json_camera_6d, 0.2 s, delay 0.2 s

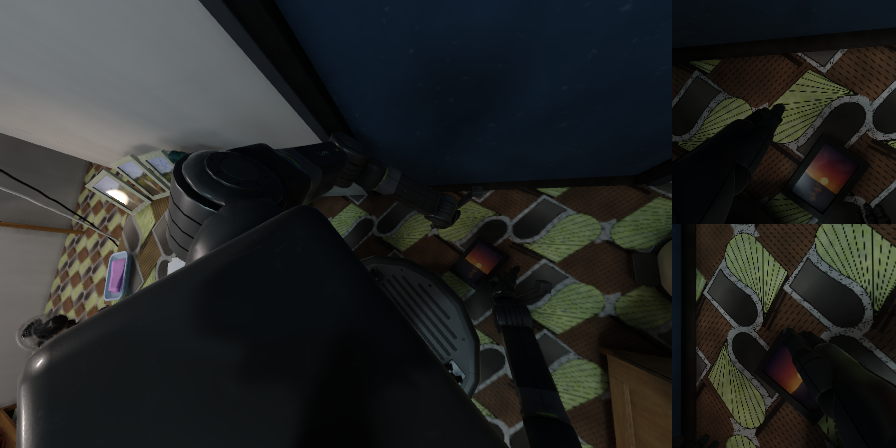R 489 125 728, -18 -62 76, 87 25 42, 29, tips 55 104 74, 27 143 97, 4 153 102, -17 145 97, -40 123 85. L 422 38 757, 65 69 33, -2 45 -89, 30, tips 56 -104 74, 26 -144 97, 4 -154 102, -17 -142 102, -40 -123 85. Base. Head 55 60. Camera 1002, -40 -19 -90
{"right": {"position": [0.489, 0.125, 0.728], "rotation": [0.449, -0.741, -0.499, 0.874, 0.249, 0.417], "gripper": 0.029, "thumb": [0.055, 0.104, 0.074], "index": [0.027, 0.143, 0.097], "middle": [0.004, 0.153, 0.102], "ring": [-0.017, 0.145, 0.097], "little": [-0.040, 0.123, 0.085]}, "left": {"position": [0.422, 0.038, 0.757], "rotation": [0.764, -0.568, -0.306, -0.022, 0.451, -0.892], "gripper": 0.030, "thumb": [0.056, -0.104, 0.074], "index": [0.026, -0.144, 0.097], "middle": [0.004, -0.154, 0.102], "ring": [-0.017, -0.142, 0.102], "little": [-0.040, -0.123, 0.085]}, "base": [0.000, 0.000, 0.000], "head": [0.961, 1.047]}

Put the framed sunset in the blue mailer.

{"right": {"position": [0.485, 0.133, 0.687], "rotation": [0.450, -0.740, -0.500, 0.873, 0.246, 0.421], "gripper": 0.029, "thumb": [0.056, 0.104, 0.074], "index": [0.027, 0.143, 0.097], "middle": [0.003, 0.153, 0.102], "ring": [-0.017, 0.145, 0.098], "little": [-0.040, 0.123, 0.085]}, "left": {"position": [0.422, 0.038, 0.757], "rotation": [0.764, -0.568, -0.306, -0.022, 0.451, -0.892], "gripper": 0.030, "thumb": [0.056, -0.104, 0.074], "index": [0.027, -0.143, 0.097], "middle": [0.004, -0.154, 0.102], "ring": [-0.017, -0.145, 0.098], "little": [-0.040, -0.123, 0.085]}, "base": [0.000, 0.000, 0.000], "head": [0.961, 1.047]}
